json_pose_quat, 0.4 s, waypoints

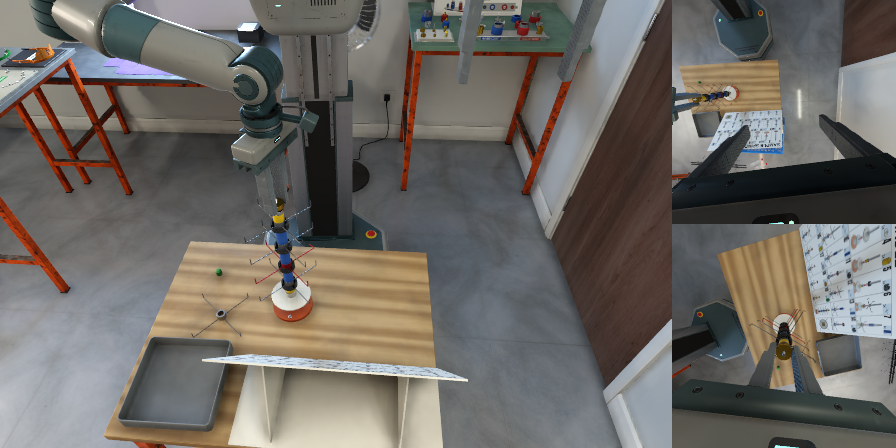R 604 -47 347, 0 0 -100, 89 -46 0, 28. L 667 320 633, 0 0 -100, 0 100 0, 128. Base. Camera 1226 86 898, -71 -2 -70, 0 100 -3
{"right": {"position": [0.604, -0.047, 0.347], "rotation": [0.001, -0.854, -0.520, 0.001], "gripper": 0.028}, "left": {"position": [0.667, 0.320, 0.633], "rotation": [0.001, 0.001, -1.000, 0.001], "gripper": 0.128}, "base": [0.000, 0.000, 0.000]}

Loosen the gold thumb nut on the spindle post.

{"right": {"rotation": [0.000, -0.856, -0.517, 0.002], "gripper": 0.043}, "left": {"rotation": [0.000, 0.001, -1.000, 0.000]}}
